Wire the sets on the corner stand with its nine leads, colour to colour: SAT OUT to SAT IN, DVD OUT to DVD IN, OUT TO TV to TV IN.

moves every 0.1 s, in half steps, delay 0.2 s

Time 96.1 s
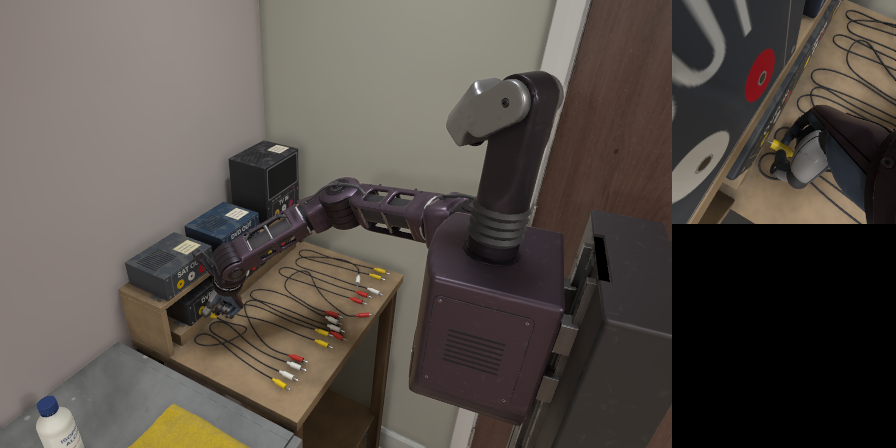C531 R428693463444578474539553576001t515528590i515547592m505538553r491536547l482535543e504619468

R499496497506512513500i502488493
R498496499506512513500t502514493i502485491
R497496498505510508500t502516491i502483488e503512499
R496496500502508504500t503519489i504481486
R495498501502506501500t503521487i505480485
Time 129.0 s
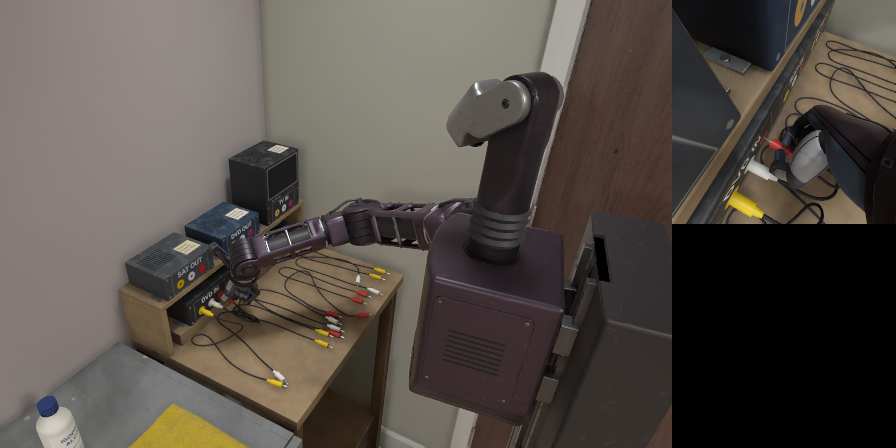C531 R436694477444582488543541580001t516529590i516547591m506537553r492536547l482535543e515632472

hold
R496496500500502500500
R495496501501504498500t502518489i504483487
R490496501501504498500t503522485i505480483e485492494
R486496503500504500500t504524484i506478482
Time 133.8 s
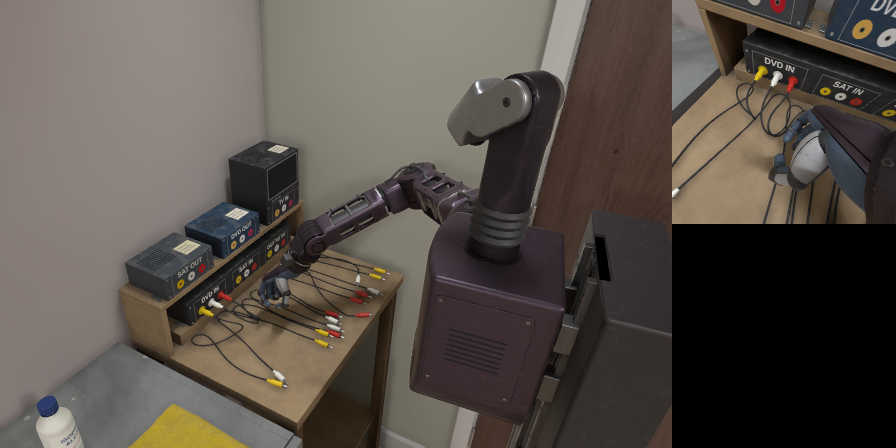C531 R466690467500588453417526549010t514524591i515556592m506536562r492533556l482533550e546618489

R547502472502400504500
R547504472500398512500
R548508470496398519500
R546512474490406520500
R543516479487414522500
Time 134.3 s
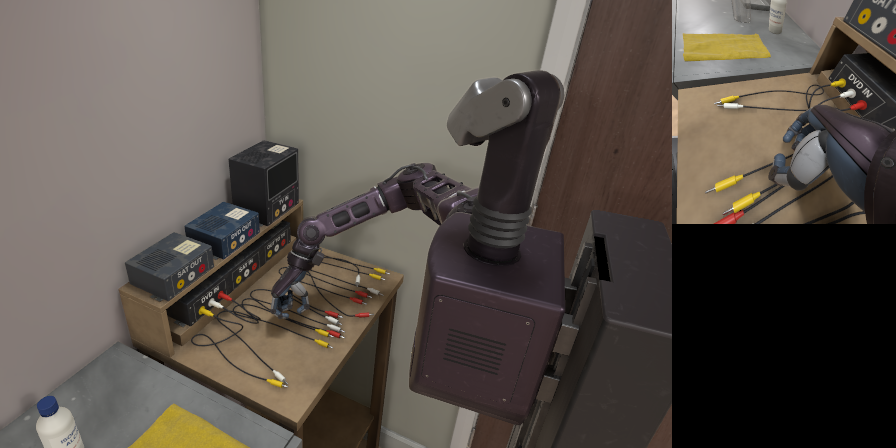C531 R478691462531590471408522468010t514524591i515556592m506536562r492533556l482533550e546619488

R534518483486432520500e488520493
R524518487489452514500e490516494
R514514492493472508500e491510495
R508510495
R502506497499496502500
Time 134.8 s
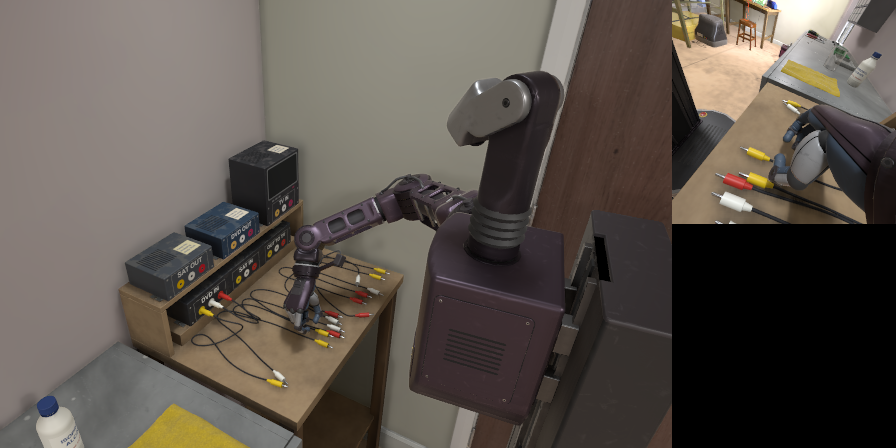C531 R488695457530594483446502416010t514524591i515556592m506536562r492533556l482533550e544625486

hold
hold
hold
hold
R515504490
R529512482
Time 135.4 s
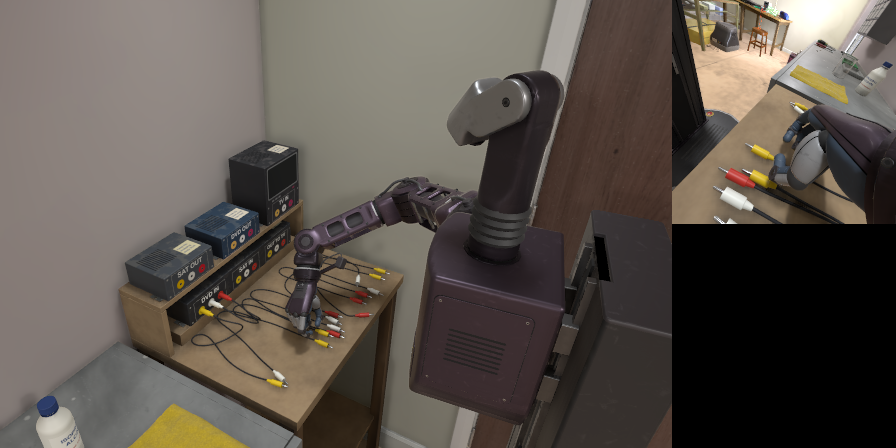C531 R489697457530594483451500413010t514524591i515556592m506536562r492533556l482533550e543626486

R546518474501502498500
R551520470
R547524472500502500500
R534524478
R516522489500502500500
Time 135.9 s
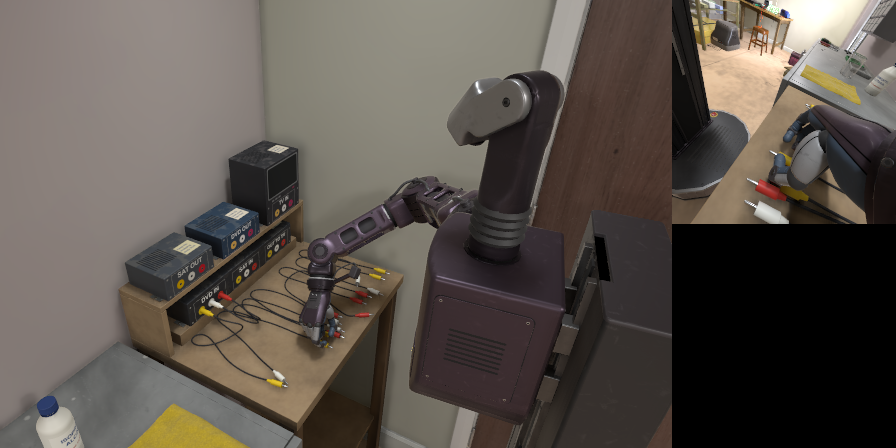C531 R498701452530594484451501413010t514524591i515556592m506536562r492533556l482533550e549626487

R501518498
R484510507
R473502514
R466498517
R465498519
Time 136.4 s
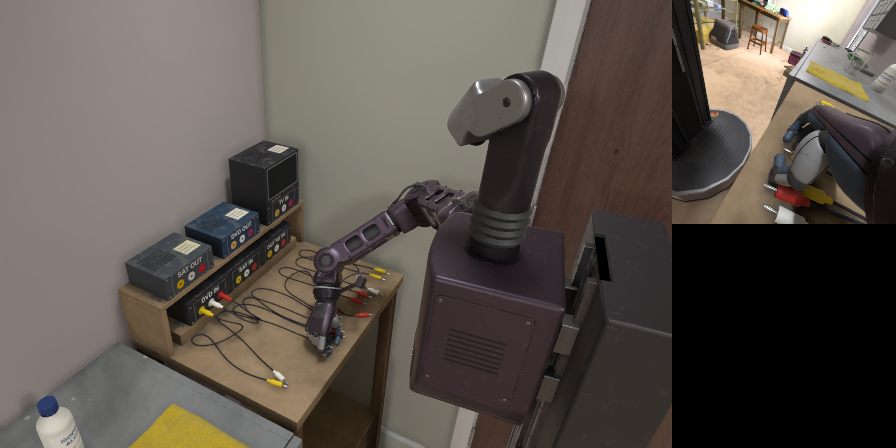C531 R499705451530594483450500414010t514524591i515556592m506536562r492533556l482533550e550628486

R466500517
R470500515
R492502502e488498500
R512504491
R518502490
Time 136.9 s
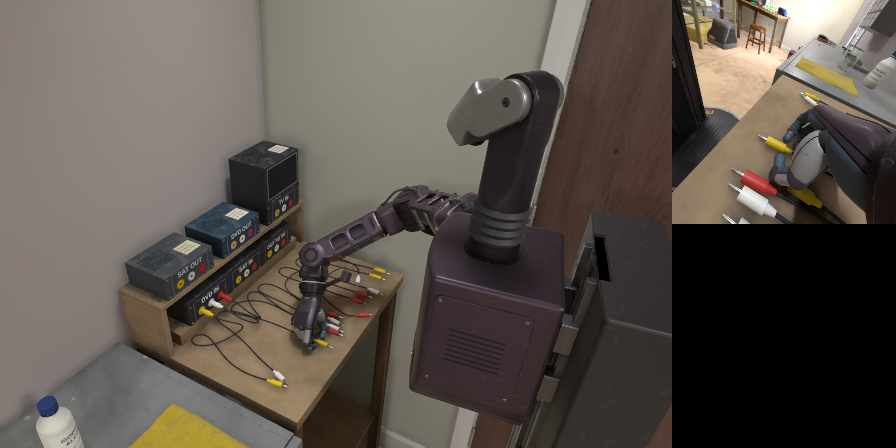C531 R491705456530594483450500414010t514524591i515556592m506536562r492533556l482533550e544630485

hold
hold
hold
Rt500499500i499500500
hold
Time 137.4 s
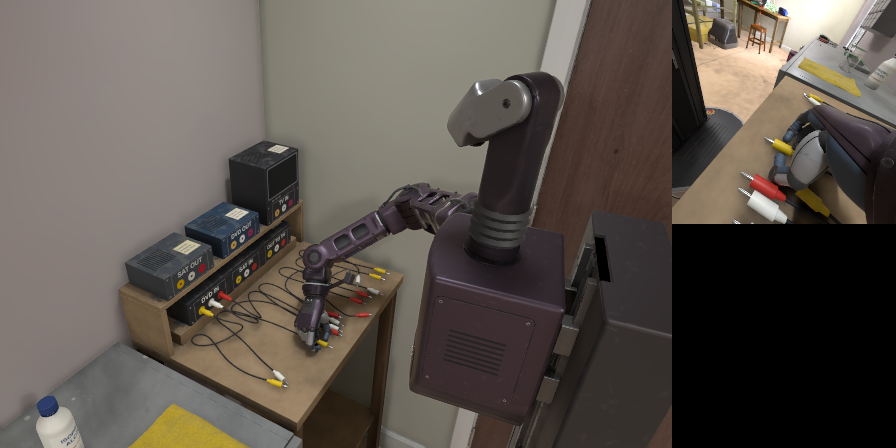C531 R494706455530594483450500414009t514524590i515555592m506536562r492533556l482533550e545629485

hold
hold
hold
R498502499
hold
hold
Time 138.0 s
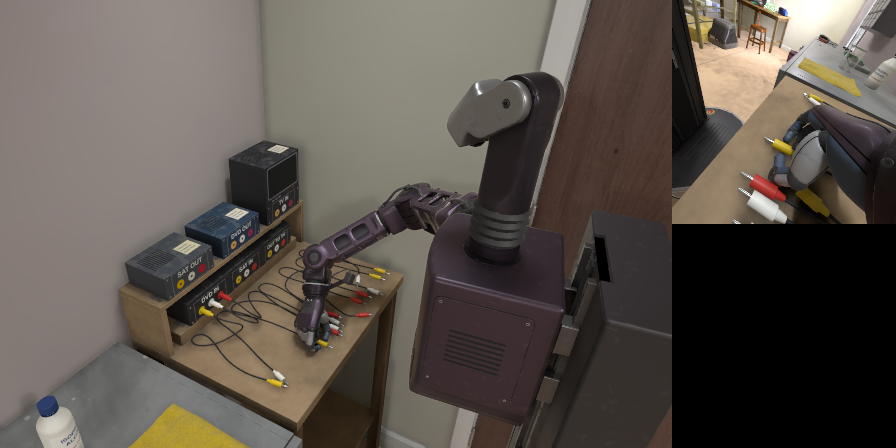C531 R494706455530594483450500414010t514523590i514555591m506536562r492533556l482533550e545629485

hold
R498502499t500505500i501496500
R497502501
Ri501496500
Ri500496500
Ri500496500
Rt499497500i500496500
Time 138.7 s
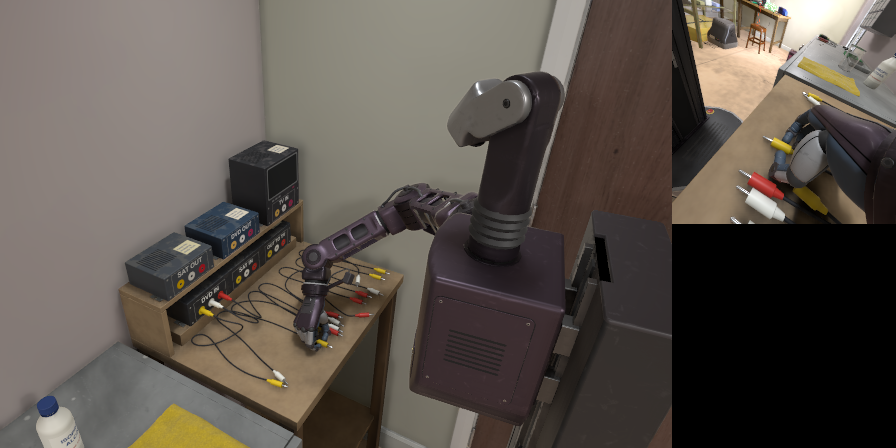C531 R493706455530594483450500414004t515527590i515551591m506536562r492533556l482533550e545629485

Rt500502498i501497498r500500499l500500499
Rt500508496i501493496m500500498r500500498l500500498
Rt501513494i502490494m500500497r500500497
Rt501507497i501495497l501500498
R499496497t500502499i500498499m500500497r500500498l501501498
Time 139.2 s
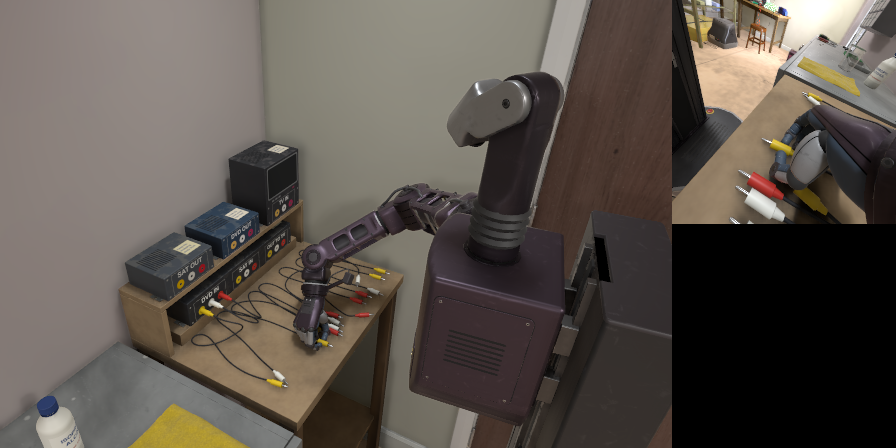C531 R493706455530594483450500414002t515528589i516548590m506536562r492533555l482533549e545630485

R499492497r500500498
R499484497500502500500t501504499i501495499m500500497r500500498l500500498
R497476501501508498500t501505499r500500498l500500498
R491466507506522494500m500500497r500500498
R483458513512540488500t501507498i501494497r500500498l500500498
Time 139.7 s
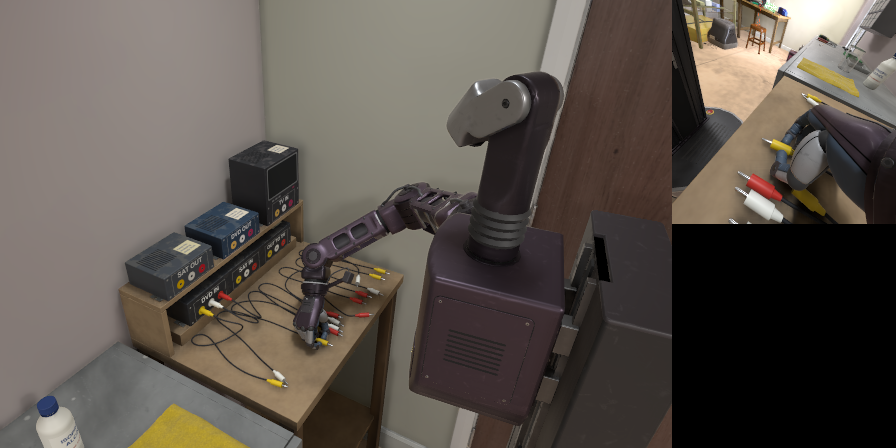C531 R493705455530594483449500414002t515528589i515548591m506536557r492533551l483533546e545629485

R472456523515564483500r500501498
R465458531515582479500m500501499l500501499
R461464535511594478500t500508497i501492496m500501499l500501499e519460511
R459472538507604481500t501510496i502491495r499501499
R458482540503606488500t501511495i502490494m500501499l500501499
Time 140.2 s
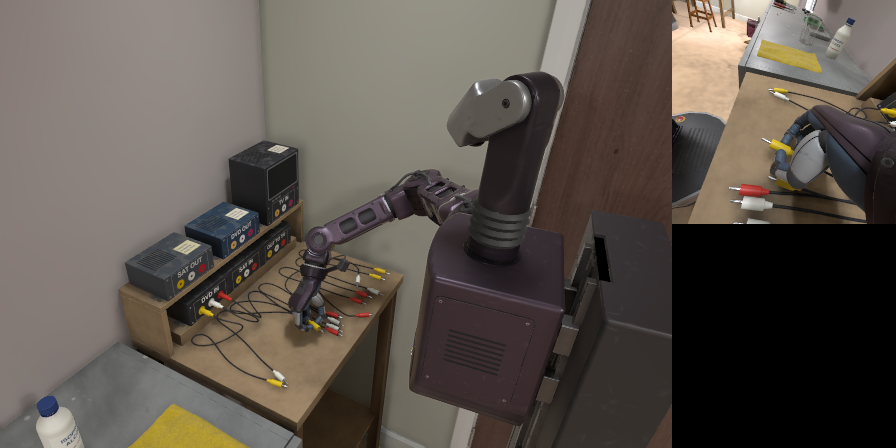C531 R488695460532592478419515444001t515528590i516547591m506537554r492534548l482534544e550621488

R461490538500604493500t502513494i502488493
R464494537499604497500t502513493i499488492r500501499
R462498536498602499500
R462500536499604502500i502488493
R461500535499608502500
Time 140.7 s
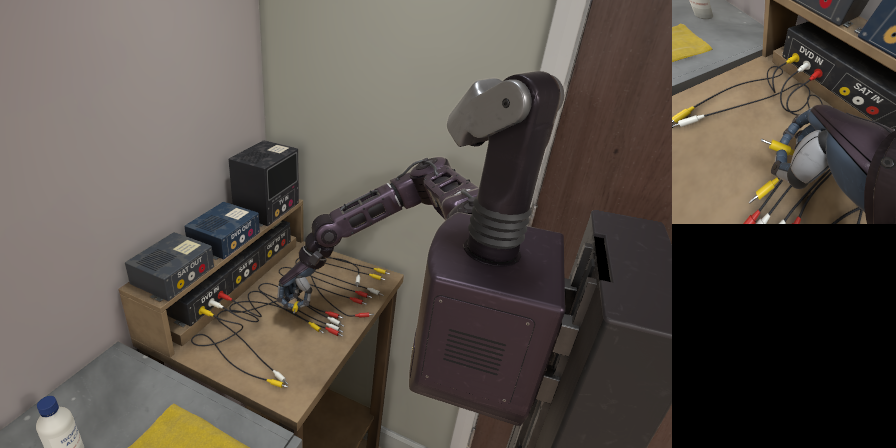C531 R477690470512590458408526530001t514529590i516547591m506538553r491535547l482535543e553616490

R458500535498610503500
R457500537498612503500
R458500535497608501500
R457500533497602501500
R457504530496590502500e425526474
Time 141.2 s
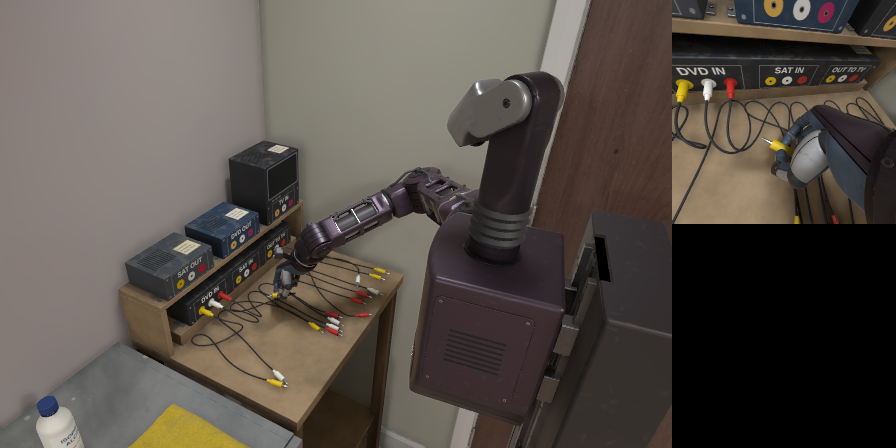C531 R465690480471589464470527592001t515529590i515547591m506538553r492536547l482535543e547622488

R456508527496574502500
R458510524497552501500
R463512520498534499500
R470510515500520500500
R480506509500510500500
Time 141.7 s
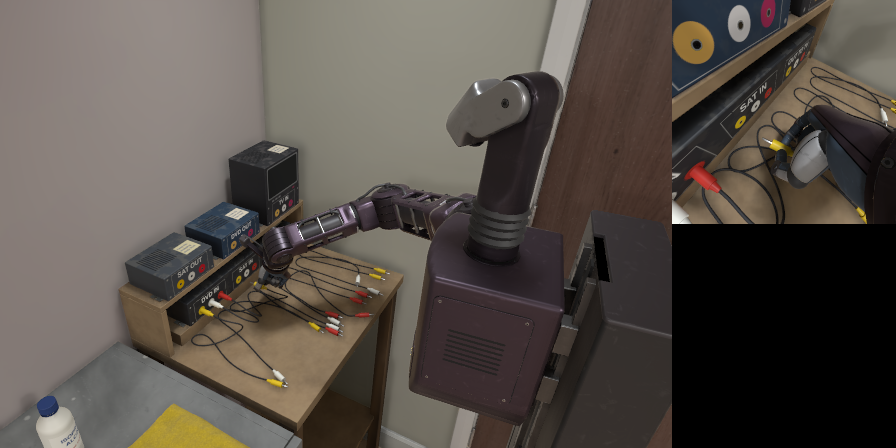C531 R453692489452587490537531588001t515529590i515547591m506538553r492536547l482535543e530628481

R491504504500504500500t503511494i502490494r500501500
R498500499502502501500t502507497i501494497
Rt502506497i501495497
hold
hold
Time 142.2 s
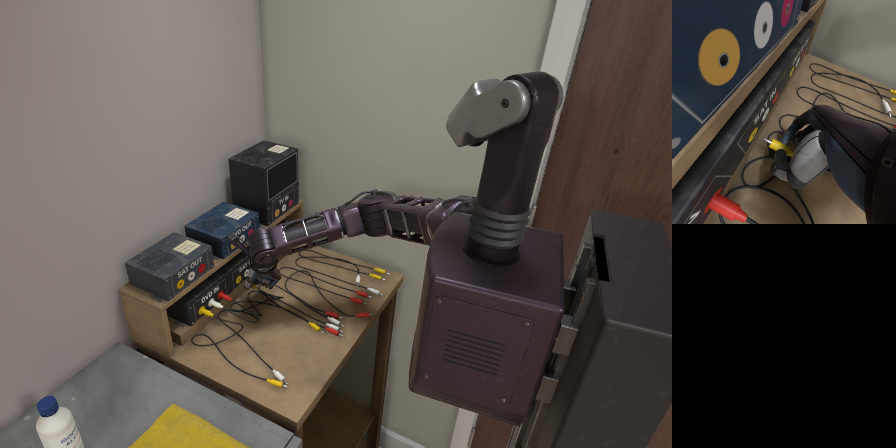C531 R448694492451587494546531583001t516529590i516547592m506538553r492536547l482535543e523630478

hold
hold
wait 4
R496496500498496496500
R491494504495492492500
R486496503495492492500
